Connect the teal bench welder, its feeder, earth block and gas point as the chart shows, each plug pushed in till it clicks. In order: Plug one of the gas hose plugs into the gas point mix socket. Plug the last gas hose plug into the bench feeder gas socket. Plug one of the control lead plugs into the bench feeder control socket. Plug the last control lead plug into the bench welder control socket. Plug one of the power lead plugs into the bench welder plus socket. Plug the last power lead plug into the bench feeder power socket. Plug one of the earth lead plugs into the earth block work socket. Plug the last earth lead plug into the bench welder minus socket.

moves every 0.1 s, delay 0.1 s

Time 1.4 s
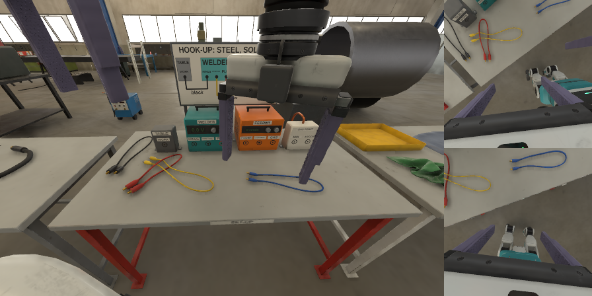C535 R517547302500600500590500457128e573491253 L445517312500600500590500457128e397480264 E526535

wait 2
L502501500500499498500
L505501500500496495500
L508501501501494492500
L511501501501492490500e492505493
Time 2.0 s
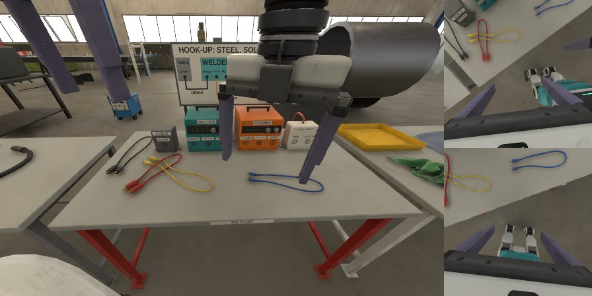C535 R517547302500600500590500457128e573491253 L447517312504600500591497460128e396480263 E526535

L514501501500490487500e491505491
L518499501499487483500e488509491
L521496501498485479500e485512491
L524492502496483476500e483514491
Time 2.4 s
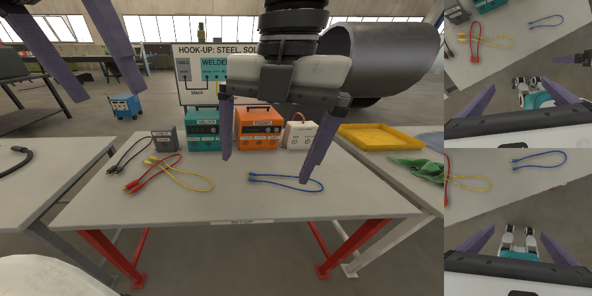C535 R517547302500600500590500457128e573491253 L453517313524597503594478474128e391483260 E526535

L526487503494481474500e482516491
L527481504491480471500e482519491
L527474504487479468500e481521491
L526466505483478465500e480524492
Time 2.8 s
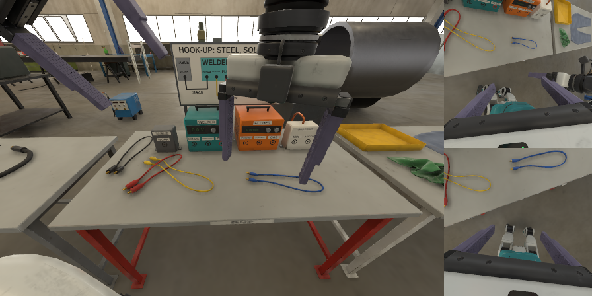C535 R517547302500600500590500457128e573491253 L464511314559580506580441505128e384490256 E526535

L522459507479479462500e480527493
L515453510475480460500
L508448513470482459500
L500446516465485458500
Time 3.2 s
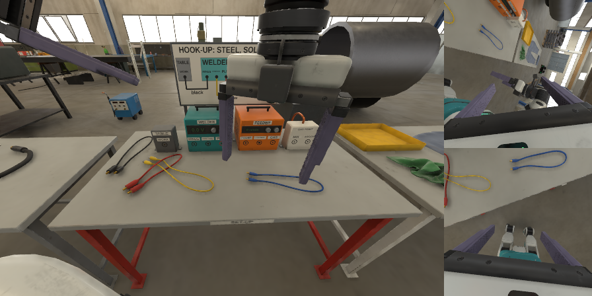C535 R517547302500600500590500457128e573491253 L474493317592538512528417548128e375502253 E526535

L491448520461488457500e485533503
L483453525457492456500e486535506
L478461530454496455500e489534509
L475472535451500456500e492533512
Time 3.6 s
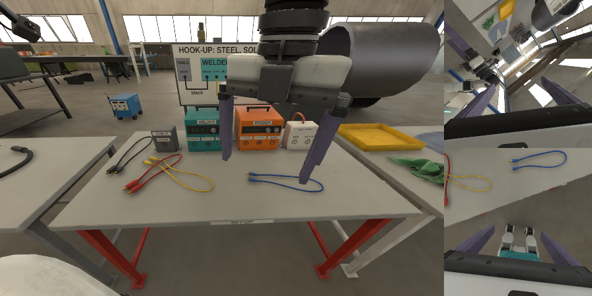C535 R517547302500600500590500457128e573491253 L470471326596484524471463588128e369516254 E526535

L476486539449504458500e494532515
L480501542448507460500e497528518
L487515543448508462500
L494530543447508465500
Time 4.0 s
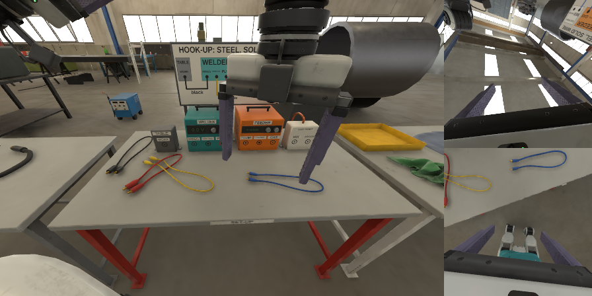C535 R517546302500600500590500457128e573491253 L460464343576455547482554582128e366529260 E526535

L501544542447507469500
L507555536447505472500
L513563527448504475500
L518570516449503479500e504505517
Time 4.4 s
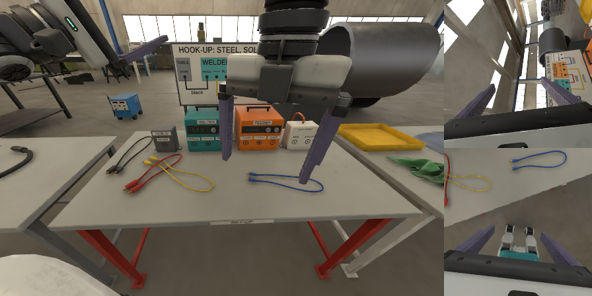C535 R517547302500600500590500457128e573491253 L460482361562470572529595514128e367536269 E526535

L519575507451501483500e504507518
L511576500454497487500e505505515
L498577499457492492500e502503508
L484575497461489497500e500503505
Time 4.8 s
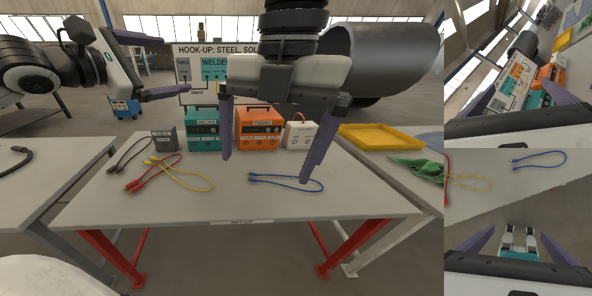C535 R517547301500600500590500457128e573491253 L467515365560512579554567449128e369539275 E526535

L476571494465487500500e500503501
L474564489468486501500e500501501
L475558483470487502500e500501502
L477549479473489502500e499502501
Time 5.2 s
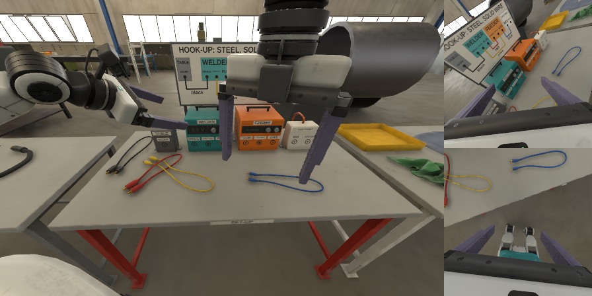C535 R517547302500600500590500457128e573491253 L459547362547553571567531433128e369540275 E526535

L479542478477490502500e499502501
L482535478480491503500e499502501
L484529478482492503500e500501502
L487523481485493503500e500501502
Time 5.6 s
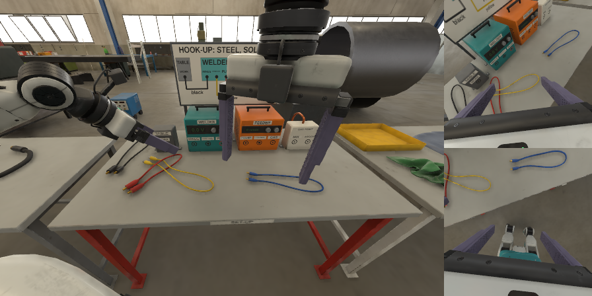C535 R517547302500600500590500457128e573491253 L449566352535577554577509437128e369541275 E526535

L490517485489495503500e500501502
L492512489492497502500e501500501
L495507492495498501500e500500500
L498503496497499501500e501500502
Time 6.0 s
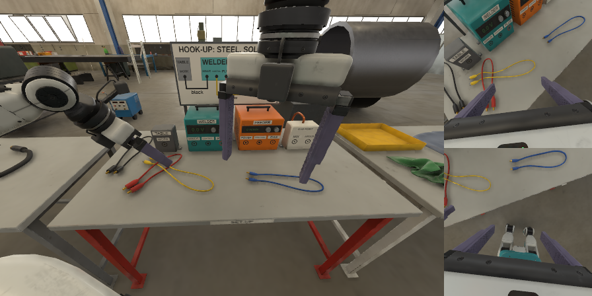C535 R517546302500600500590500457128e573491253 L444574345528587541582501443128e369541275 E526535

Le500500502
hold
hold
R512504495501499499495
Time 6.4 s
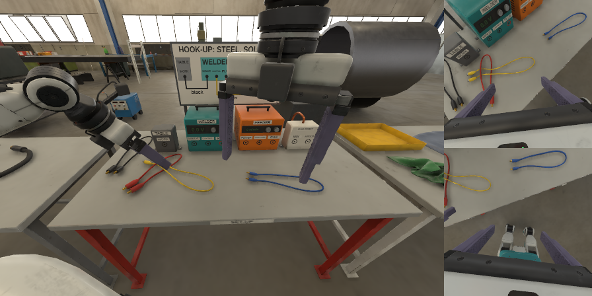C535 R517546302500600500590500457128e573491253 L444575344527588539583500444128e369541275 E526535

R526508490503499499486
R538510485505499498500
R544512482505498497490e542500473
R546513481505498497500e542502469
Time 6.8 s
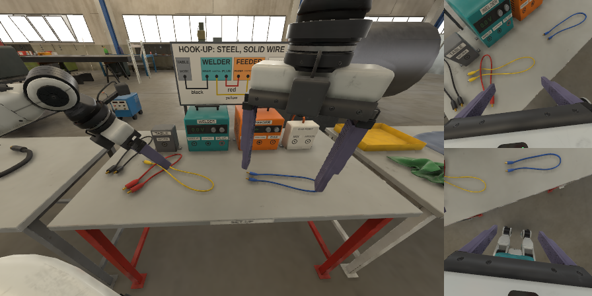C535 R527549297502600505591500458114e584491247 L444575344527588539583500444128e369541275 E526535

R547513481505498497491e542507467
R548513481505498497500e540511465
R547513481505498498491e537514463
R546513481505499497500
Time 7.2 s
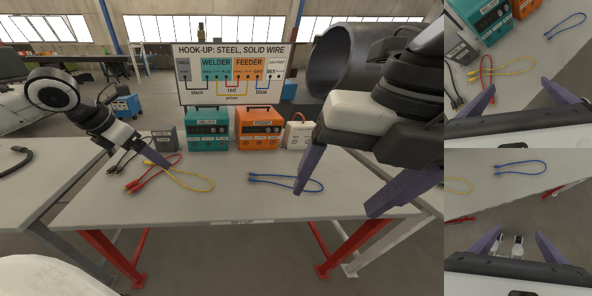C535 R548556289506599514592500461097e603495232 L444575344527588539583500444128e369541275 E526535

R547513481505499497491
R547513481505498497500
R547514481506498497492
R547514481506498497500e520529450
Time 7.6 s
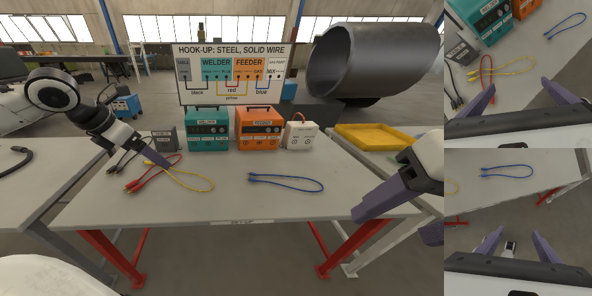C535 R569562281508597523593501464079e618505213 L444575344527588539583500444128e369541275 E526535

R547513481505499497491
R546512482505499497500
R547513482505498497491
R547513481505498498500
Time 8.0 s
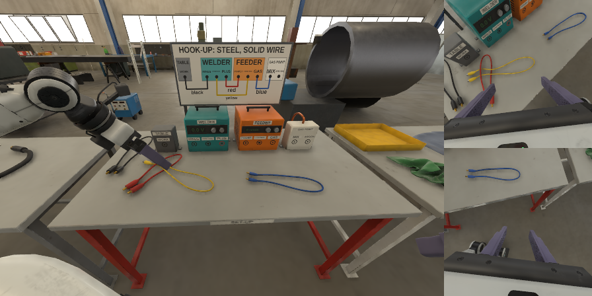C535 R590568272511594532594500467062e626520190 L444575344527588539583500444128e369541275 E526535

R546513480506499498492
R546512481506499497500
R544512482505499497495
R537510486504499498500
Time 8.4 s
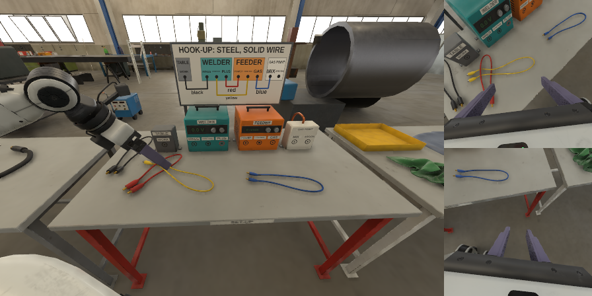C535 R611574264512590541595501470045e623539168 L444575344527588539583500444128e369541275 E526535

R527507490503499498500
R515503495
hold
R500500500
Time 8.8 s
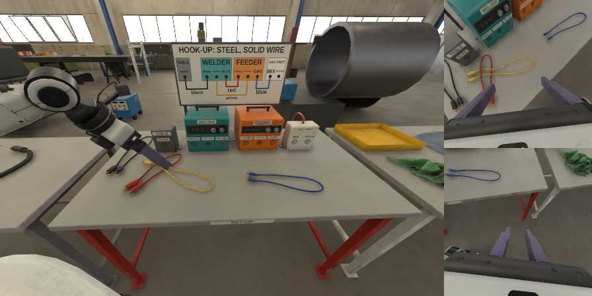C535 R623577259514588546596500471040e618546158 L444575344527588539583500444128e369541275 E526535

hold
B500500501
B500500509
B500500524
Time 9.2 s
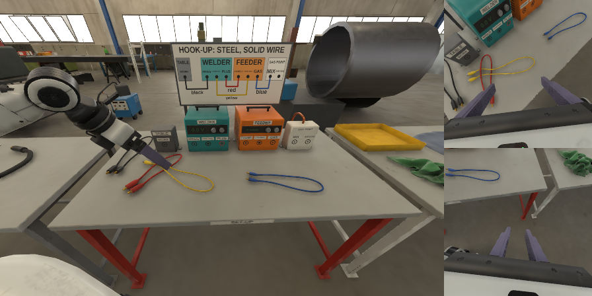C535 R624577259514588546596500471040e618546158 L444575344527588539583500444128e369541275 E526535

R499500501 L499500500 B500500540
L498500500 B500500552
L498500500500499500500 B500500561
R500500501 B500500565
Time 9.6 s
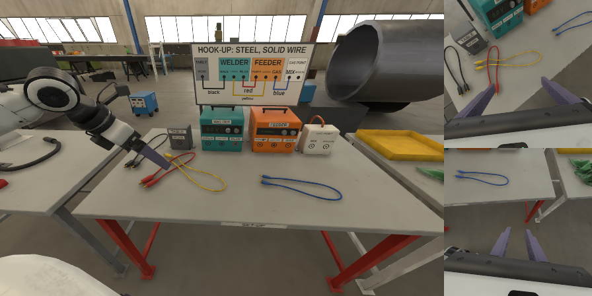C535 R623577259514588546596500471040e618546159 L444575344527588539583500444128e369541275 E526535

B500500565
B500500559
B500500549
R500500499 B500500536
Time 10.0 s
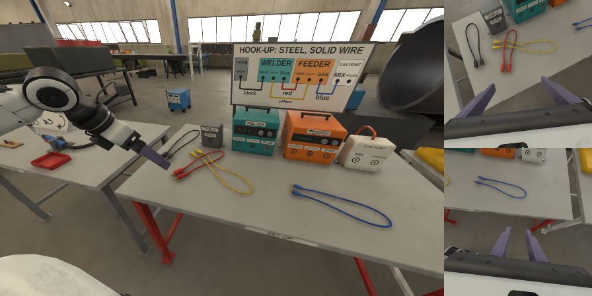C535 R623577259514588545596500471040e618546159 L443575344527588540583500445128e369541275 E526535

L501500500 B500500520
B503500506
R501500499 L502500500 B511500500
B524500499
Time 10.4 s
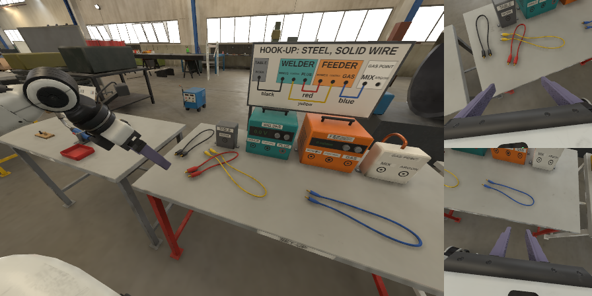C534 R623577259514588546596500471040e618546159 L444575344527588540583500444128e369541275 E526535

L501501502500501500500 B538500500
R501501502 B548500500
B555500500
R500500500 B559500500
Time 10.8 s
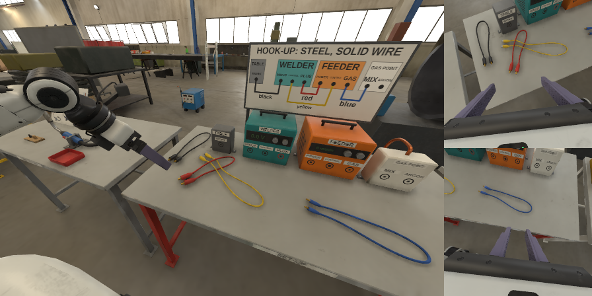C535 R624577259514588546596500471040e618546159 L444575344527588540583500444128e369541275 E526534

B560500500
B557500500
B551500501
B543500501
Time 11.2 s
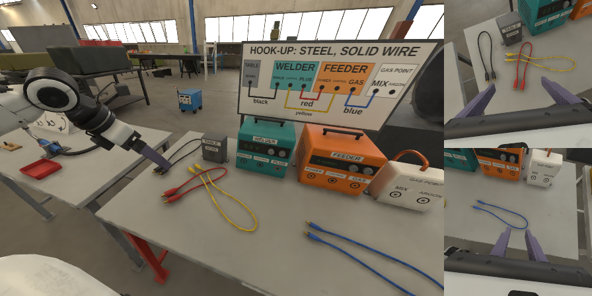C535 R623577259514588546596500471040e618546158 L444575344527588539583500444128e369541274 E526535

B532500500
B520500500
B507500498
B500500487
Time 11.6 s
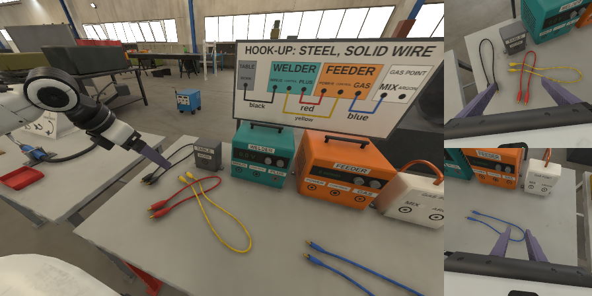C535 R623577259514588545596500471040e618546158 L444575344527588539583500444128e369541274 E526535

B498500470
R501500499e500505501 L501500500 B500500455
Re500505501 L502501501 B501500448
B501500450
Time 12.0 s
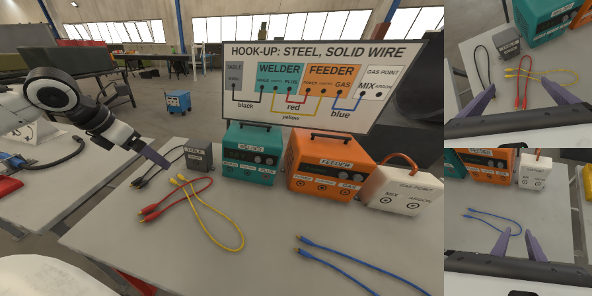C535 R624576259514588546596500471040e618547159 L444575344527588540583500444128e369541275 E526535

L500500500 B500500462
B500500481
L499500500
R499500501500500500500 L498500500
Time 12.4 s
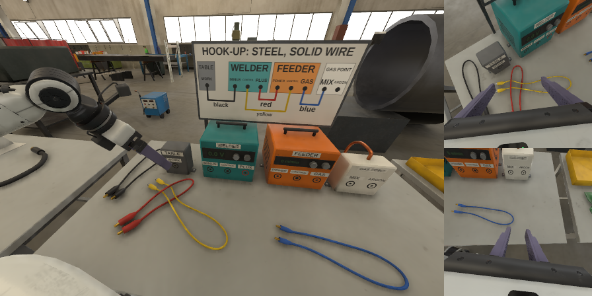C535 R624577259514588546596500471040e618547159 L444575344527588540583500444128e369541275 E526535

hold
hold
hold
R490505508499494500489
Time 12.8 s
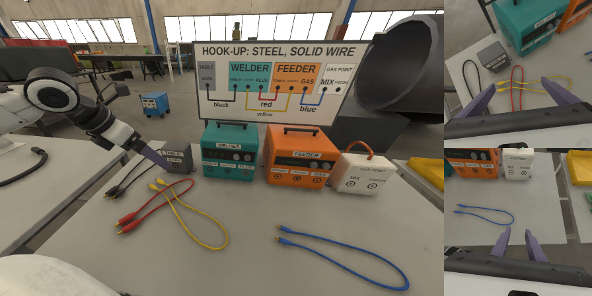C535 R623577259514588546596500471040e618547159 L444575344527588540583500444128e369541275 E526535

R479511516498488500500
R469516524497482501500
R462520530496478501500
R459522533496476500500
